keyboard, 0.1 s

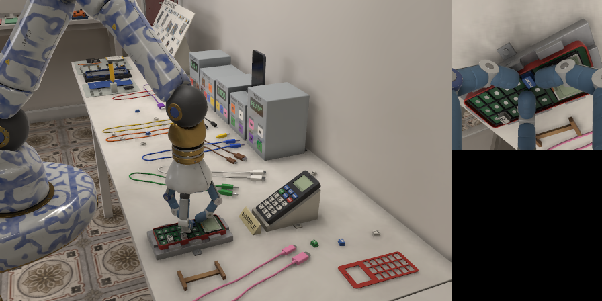R -70 542 751, 0 100 -1, 79 0 -61, 18, tips 0 -17 133, 15 9 133, -15 9 133. Base. Camera 567, 0 45 89, 100 0 0

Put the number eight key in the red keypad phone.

> a2 r5 w5
